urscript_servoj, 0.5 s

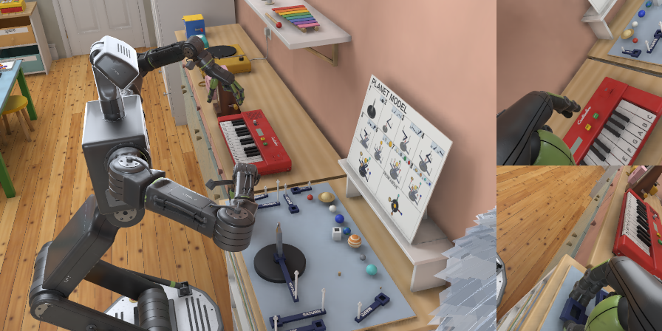R joints 78 46 -95 120 87 -47 -20, 344 -52 808, 0 0 -100, -1 100 0, 22, tips 15 26 124, 23 64 125, 6 64 125, -10 40 63, -21 39 57. L joints 106 85 -81 123 96 -74 16, 393 310 1024, 0 0 -100, -90 43 0, 96, tips 15 12 123, 24 -105 124, 6 -106 125, -10 -40 66, -22 -39 60. Torso joints 340. Base. Camera 137 -1320 1802, 17 82 -54, 97 -23 -5
servoj([1.3550, 0.7983, -1.6551, 2.1003, 1.5242, -0.8262, -0.3456]) # right
rq_move(195) # right
set_thumb([0.015, 0.026, 0.124]) # right
set_index([0.023, 0.064, 0.125]) # right
set_middle([0.006, 0.064, 0.125]) # right
set_ring([-0.010, 0.040, 0.063]) # right
set_little([-0.021, 0.039, 0.057]) # right
servoj([1.8539, 1.4794, -1.4123, 2.1503, 1.6690, -1.2977, 0.2711]) # left
rq_move(0) # left
set_thumb([0.015, 0.012, 0.123]) # left
set_index([0.024, -0.105, 0.124]) # left
set_middle([0.006, -0.106, 0.125]) # left
set_ring([-0.010, -0.040, 0.066]) # left
set_little([-0.022, -0.039, 0.060]) # left
set_torso([0.340])
set_base([0.000, 0.000, 0.0000])

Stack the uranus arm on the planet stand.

servoj([1.3808, 0.8029, -1.6331, 2.1159, 1.5512, -0.8515, -0.3334]) # right
rq_move(235) # right
set_thumb([0.018, 0.051, 0.115]) # right
set_index([0.022, 0.050, 0.121]) # right
set_middle([0.006, 0.052, 0.120]) # right
set_ring([-0.010, 0.041, 0.058]) # right
set_little([-0.021, 0.040, 0.053]) # right
set_index([0.023, -0.106, 0.124]) # left
set_little([-0.021, -0.039, 0.060]) # left
